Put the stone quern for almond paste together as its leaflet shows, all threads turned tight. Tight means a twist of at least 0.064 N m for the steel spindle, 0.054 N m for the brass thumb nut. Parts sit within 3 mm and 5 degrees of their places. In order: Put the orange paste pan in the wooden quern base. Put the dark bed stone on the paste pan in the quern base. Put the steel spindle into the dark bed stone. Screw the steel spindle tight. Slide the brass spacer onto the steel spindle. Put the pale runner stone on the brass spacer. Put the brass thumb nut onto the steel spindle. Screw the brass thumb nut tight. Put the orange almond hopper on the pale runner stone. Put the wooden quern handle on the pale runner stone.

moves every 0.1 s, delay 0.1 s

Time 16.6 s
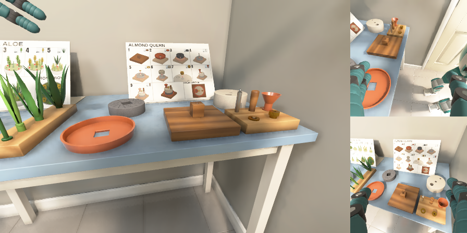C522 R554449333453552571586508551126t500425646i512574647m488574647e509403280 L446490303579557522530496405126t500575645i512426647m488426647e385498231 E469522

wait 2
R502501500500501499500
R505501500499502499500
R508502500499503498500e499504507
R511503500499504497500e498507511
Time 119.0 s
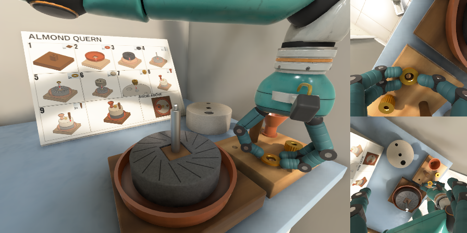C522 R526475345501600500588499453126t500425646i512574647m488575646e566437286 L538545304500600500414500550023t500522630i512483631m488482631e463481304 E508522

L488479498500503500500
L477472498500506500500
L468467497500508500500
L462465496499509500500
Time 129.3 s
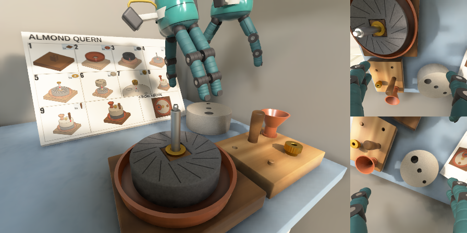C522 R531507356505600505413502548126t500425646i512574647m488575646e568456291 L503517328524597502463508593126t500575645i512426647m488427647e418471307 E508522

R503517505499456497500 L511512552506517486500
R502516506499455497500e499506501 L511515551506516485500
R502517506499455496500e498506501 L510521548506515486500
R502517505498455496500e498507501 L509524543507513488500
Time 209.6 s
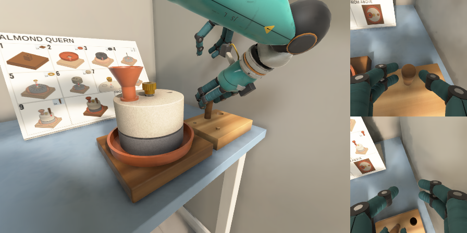C522 R524500384474579556591500542034t500474646i512524646m488525647e578457288 L522534355466566567589500545034t500526645i512474647m488475647e472470301 E508522

Lt500495500i500505500m500505500
Lt500495500i500505500m500505500
Lt500495500i500505500m500505500
Lt500495500i500505500m500505500
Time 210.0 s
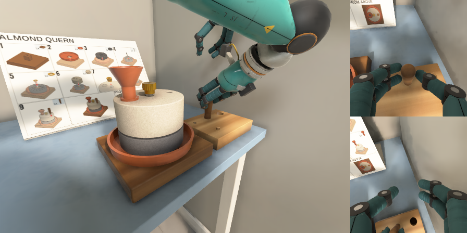C522 R524500384474579556591500542034t500474646i512524646m488525647e578457288 L522534355466566567589500545021t500519645i512481647m488481647e472470301 E508522

Lt500499500i500501500m500501500
Lt500496498i500503498m500503498
Lt500492497i500505498m500506498
Lt500491496i500507497m500507497
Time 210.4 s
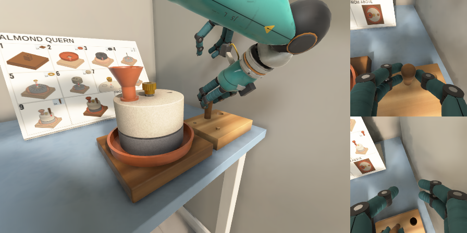C522 R524500384474579556591500542034t500474646i512524646m488525647e578457288 L522534355466566567589500545019t500519646i512483647m488483647e472470301 E508522

Li500506498
Lt500491497i500507498m500507498
hold
hold
L500495500
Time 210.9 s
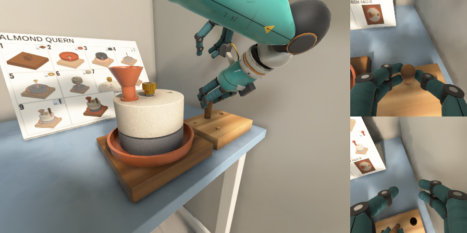C522 R524500384474579556591500542034t500474646i512524646m488525647e578457288 L522534355466566567589500545017t500517645i512483646m488483647e472470301 E508522

L500490500
L500487500
L500486500
L499483499
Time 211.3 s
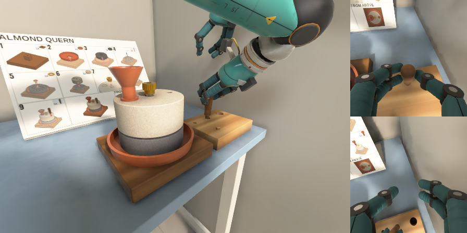C522 R524500384474579556591500542034t500474646i512524646m488525647e578457288 L522531355466567567589500545017t500517645i512483646m488483647e472468302 E508522

L495480496500499500500
L487474489499497500500
L481468483499494500500
L476465479500493500500e482470503
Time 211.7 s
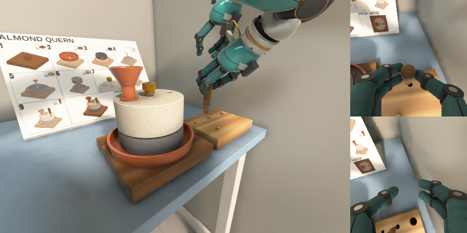C522 R524500384474579556591500542034t500474646i512524646m488525647e578457288 L520522353465567566588500547017t500517645i512483646m488483647e468462303 E508522

L474464477500492500500e484458498
L473464477499492500500e486451493
L473466476499492500500e488449488
L471474475499491500500e488451485
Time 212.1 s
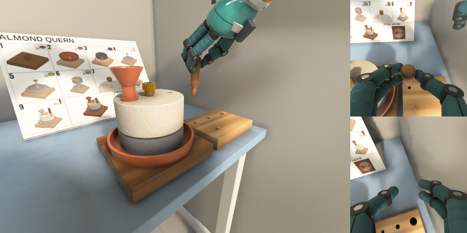C522 R524500384474579556591500542034t500474646i512524646m488525647e578457288 L509506343459567562583500555017t500517645i512483646m488483647e461445302 E508522

Re500500500 L470484475499491500500e487463487
L476495480499492500500e489480493
L484504487499494500500
L493503494499497500500
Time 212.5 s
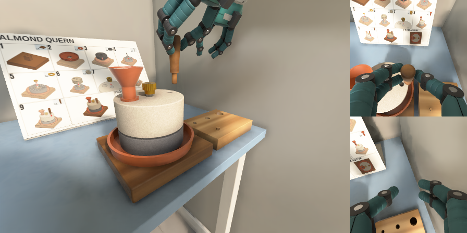C522 R524500384474579556591500542034t500474646i512524646m488525647e578457289 L497499334452568556576500565017t500517645i512483646m488483647e455430298 E508522

L498501498
hold
hold
L500503501
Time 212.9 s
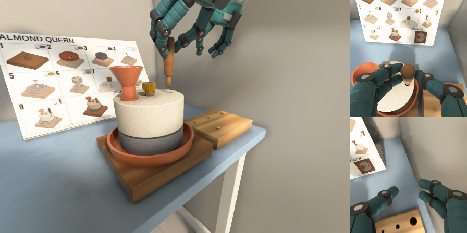C522 R524500384474579556591500542034t500474646i512524646m488525647e578457288 L495500332451568554575501566017t500517645i512483646m488483647e454429298 E508522

L500505501499500500500
L500505501
L501505501499500499500
hold
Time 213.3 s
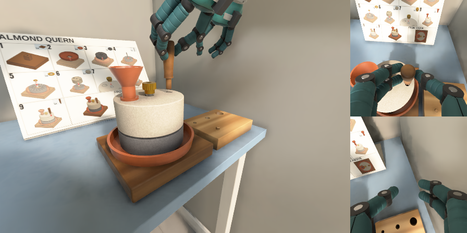C522 R524500384474579556591500542034t500474646i512524646m488525647e578457288 L495501332451568554575501567017t500517645i512483646m488483647e455430298 E508522

L500501500
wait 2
L500501499
L500503499501500501500
L500506500
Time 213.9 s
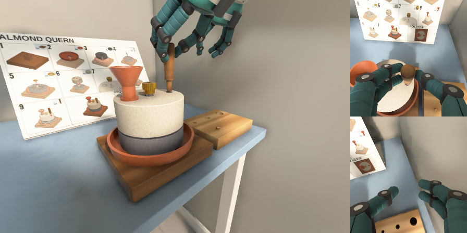C522 R524500384474579556591500542034t500474646i512524646m488525647e578457288 L495502332451569553575501567017t500517645i512483646m488483647e454431298 E508522

L500508500
L500511500
L500513500
L500511500
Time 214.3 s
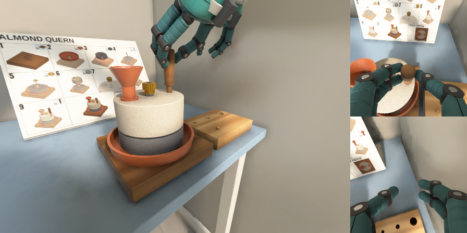C522 R524500384474579556591500542034t500474646i512524646m488525647e578457288 L495506332451568554575501567017t500517645i512483646m488483647e456433299 E508522

L500507500
L500504500
hold
hold
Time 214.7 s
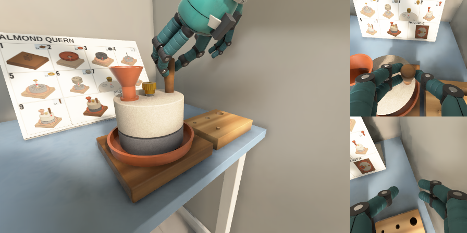C522 R524500384474579556591500542034t500474646i512524646m488525647e578457288 L495509332451568554575501567017t500517645i512483646m488483647e456435300 E508522

hold
Lt500496499i500503499m500504499
Lt500501500i500501500m500501500
Lt500502500i500498500m500498500
Lt500502500i500497500m500497500
Lt500503500i500496500m500496500
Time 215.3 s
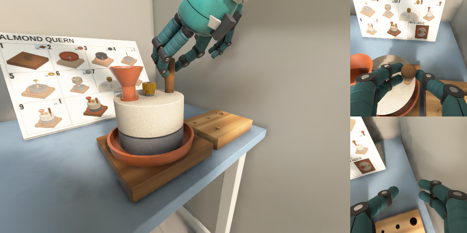C522 R524500384474579556591500542034t500474646i512524646m488525647e578457288 L495509332451568554575501567020t500519646i512483647m488482647e456435300 E508522

Lt500507500i500492500m500492500
hold
Li500495500
Lm500498500
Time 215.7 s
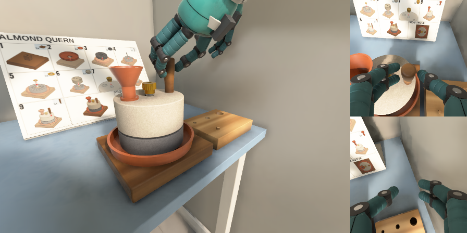C522 R524500384474579556591500542034t500474646i512524646m488525647e578457288 L495509332451568554575501566030t500524646i512477647m488477647e456435300 E508522

hold
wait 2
L503495497
L506489493
L509483489
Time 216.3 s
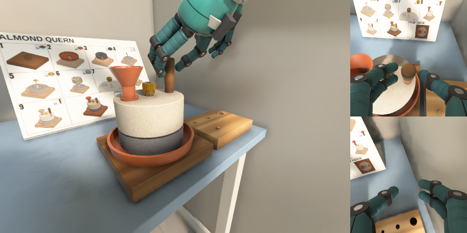C522 R524500384474579556591500542034t500474646i512524646m488525647e578457288 L495509332451568554575501567036t500527646i512474647m488474647e457435300 E508522

L509481486t500504500i500496500m500497500e508483489
L508482479t500512500i500488500m500488500e512474482
L507486471t500517500i500484500m500484500e511474481
L506489464e511483485
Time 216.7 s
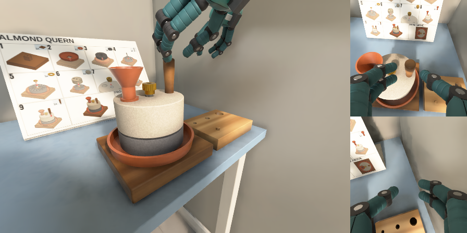C522 R524500384474579556591500542034t500474646i512524646m488525647e578457288 L499501325451568554575501566043t500531646i512470647m488471647e460427295 E508522

L506489461i500492500e510487487
L504491469
L502495479
L501498490m500499500
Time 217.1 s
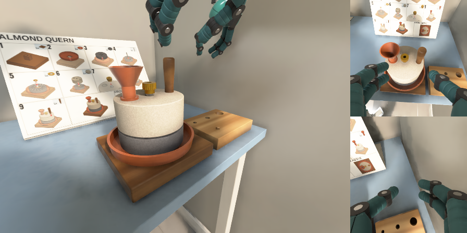C522 R524500384474579556591500542034t500474646i512524646m488525647e578457288 L501496311451568554575501566068t500544646i512458647m488458647e464421289 E508522

hold
hold
hold
hold
